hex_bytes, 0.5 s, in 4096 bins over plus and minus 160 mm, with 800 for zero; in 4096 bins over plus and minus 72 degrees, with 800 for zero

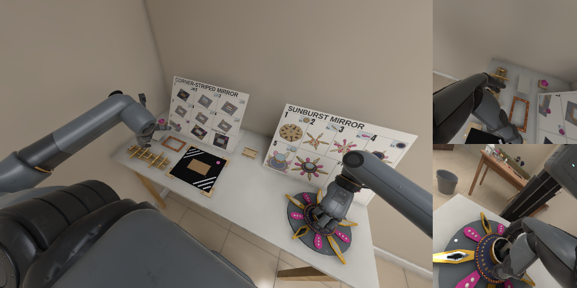R 379 565 166, -1 100 0, -66 -1 -75, 64, tips 17 6 124, 27 87 124, 6 87 124, -13 40 67. L -255 449 468, 32 71 63, 89 -45 6, 96, tips 17 13 122, 29 -106 123, 6 -107 125, -18 -107 121. Base. Camera 613, 0 74 67, 100 0 0

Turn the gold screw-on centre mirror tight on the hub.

8017F87FD7FF7F37B65ED7FE8278007FA7CB8008007DA800800800800800800800800800800000800800800800800800800800800800800800800800800
